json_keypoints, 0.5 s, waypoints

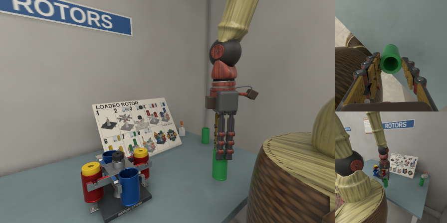R 294 82 150, 1 -1 -100, 92 -39 2, 43. Base. Camera -45 396 349, 91 -38 -18, -39 -92 -2
{"arm": {"points": [292.1, 83.5, 269.9, 264.9, 93.9, 149.3, 322.7, 69.7, 150.5]}, "base": [0.0, 0.0, 0.000]}

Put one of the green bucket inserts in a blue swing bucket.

{"arm": {"points": [321.3, 270.5, 351.8, 296.6, 285.6, 231.8, 346.7, 255.9, 231.9]}, "base": [0.0, 0.1, 0.000]}
